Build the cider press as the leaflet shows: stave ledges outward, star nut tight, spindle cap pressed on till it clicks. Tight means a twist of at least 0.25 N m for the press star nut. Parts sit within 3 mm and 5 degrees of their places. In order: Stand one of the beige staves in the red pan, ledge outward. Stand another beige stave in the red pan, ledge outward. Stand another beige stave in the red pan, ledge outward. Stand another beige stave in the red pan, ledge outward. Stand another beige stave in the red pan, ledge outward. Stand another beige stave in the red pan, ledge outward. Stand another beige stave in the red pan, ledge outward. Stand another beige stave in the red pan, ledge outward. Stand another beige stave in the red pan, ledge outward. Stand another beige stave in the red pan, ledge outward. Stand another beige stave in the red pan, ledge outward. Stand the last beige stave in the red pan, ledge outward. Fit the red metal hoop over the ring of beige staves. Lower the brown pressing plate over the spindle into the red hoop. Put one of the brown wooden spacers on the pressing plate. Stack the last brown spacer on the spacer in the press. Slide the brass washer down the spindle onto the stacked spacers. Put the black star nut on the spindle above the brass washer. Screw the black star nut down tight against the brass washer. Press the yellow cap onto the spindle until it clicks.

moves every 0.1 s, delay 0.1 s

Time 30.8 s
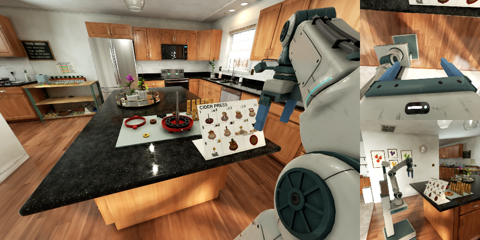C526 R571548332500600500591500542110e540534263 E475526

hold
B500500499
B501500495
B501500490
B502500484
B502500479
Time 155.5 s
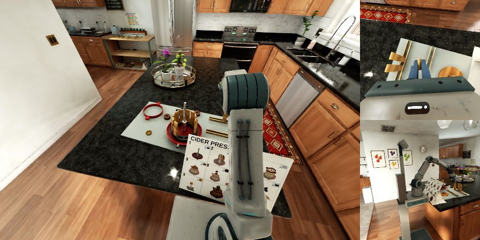C544 R586632392552585508511502401008e539543311 E511544

R441496478499483501500
R441497479499483500500
R440498479499483500500
R439498480499483500500
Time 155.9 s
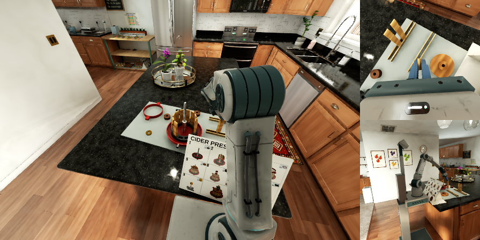C544 R561631383548586520537501407008e533535296 E511544

R439499483499483500500
R439500487499483500500
R443501496500485500500
R449502504500487500500
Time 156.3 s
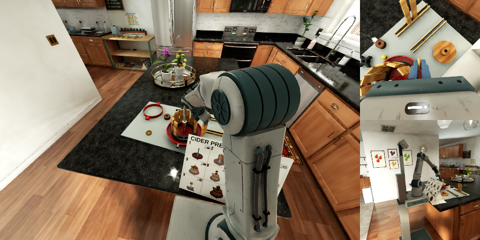C544 R535631378542585531558501419008e528532289 E511544

R463505509500491501500
R477506509500495501500
R490504505500497500500
R497502502
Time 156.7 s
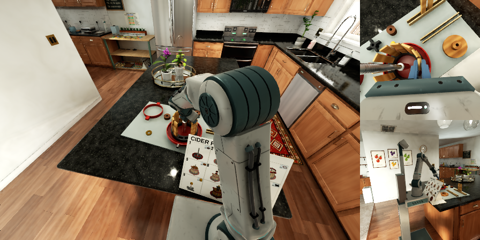C544 R523633381539586534566500425008e524534291 E511544

hold
hold
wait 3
R501501499500501500500
R501503498
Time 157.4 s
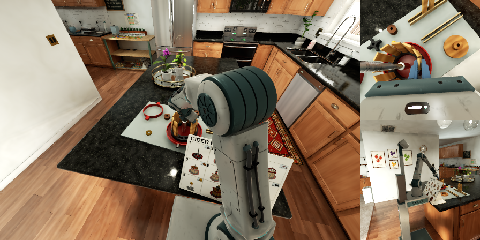C544 R523633381539586534566501425008e524534291 E511544

R501504499
R500505500
R500506500
R500506500
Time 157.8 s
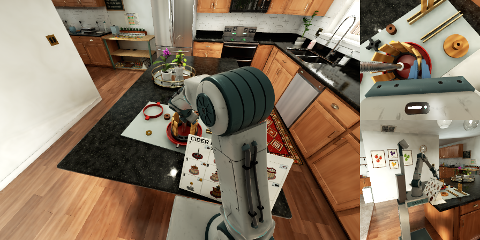C544 R523635381539586534565501424008e523535292 E511544

R500505499
R500506499
R500506500
R500506500
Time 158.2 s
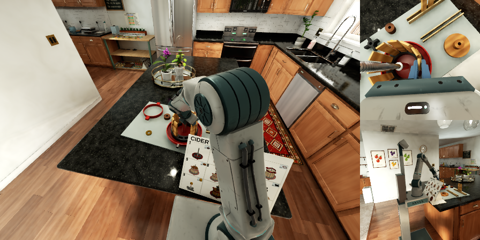C544 R524637381539585534565500424008e523536293 E511544

R500505500
R500505500
R500506500
R500506500
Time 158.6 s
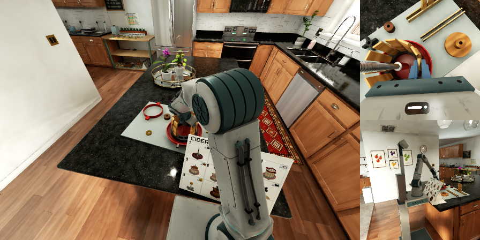C544 R524640381539585534565500424008e522537294 E511544

R500504500
hold
hold
R500501500500500500514
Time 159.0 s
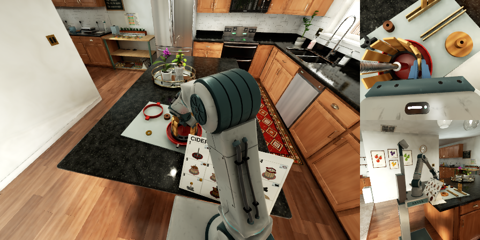C544 R524641381539585534565500424008e521537295 E511544

R500501500500500500510
hold
hold
R500494500
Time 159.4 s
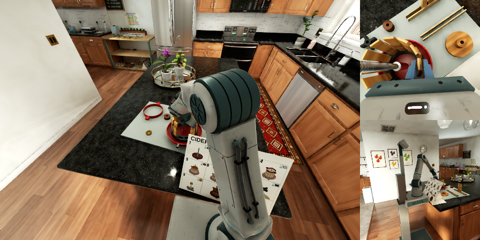C544 R523641381539585534565500424018e521537295 E511544

R500484500
R502474499500498500516
R506467498500495500500
R514462499500487500500
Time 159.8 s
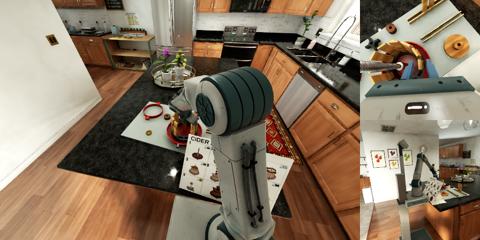C544 R524631380538585536568501427034e526533290 E511544

R524459500500477500500
R531461502500471500500
R533468505500470500500
R533476510500471500500
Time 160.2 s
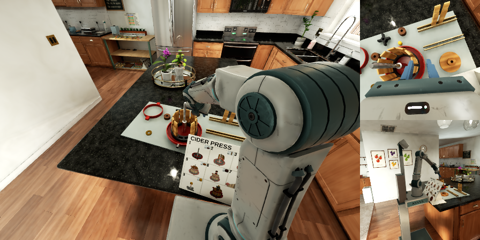C544 R536615381522585547591500458034e539527277 E511544

R531483513500472500500
R531487515500473499500e520500499
R530491517500473499500e522502507
R533494520500472499500e525504515
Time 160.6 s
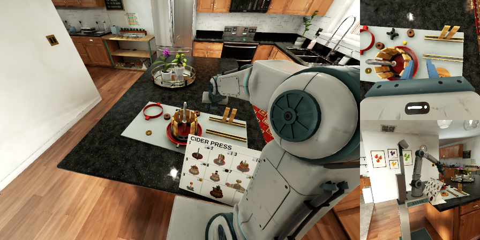C544 R549609387503585552600499496034e547526275 E511544

R534498522500472500500
R535504527500470500500
R537509532500466500500
R539517536500465500500
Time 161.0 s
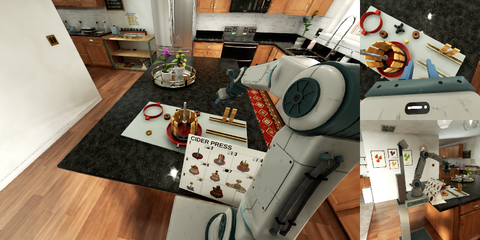C544 R564610398480586548592499540034e562532289 E511544

R539523538501465500500
R536528539501465500500
R534532538500467500500
R529535533500471500500
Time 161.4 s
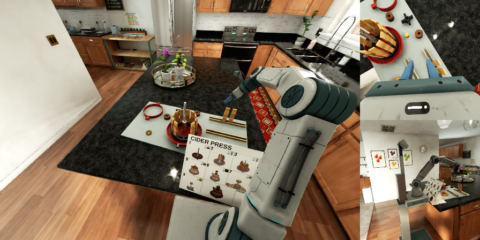C544 R580622414460586531560499580034e582554313 E511544

R524536528501475500500
R517534522501481500500
R511533515500488499500
R506525508500494499500
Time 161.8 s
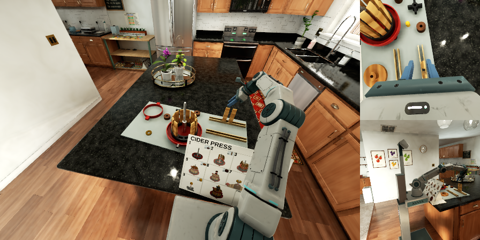C544 R588637424452586518534500594034e588581330 E511544

R502511502501498500500
hold
R500499500
hold
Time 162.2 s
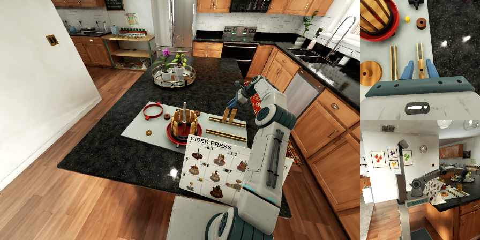C544 R589640425452586518532499595034e589584331 E511544

R500503501
R500510501
R499515501
R499515501
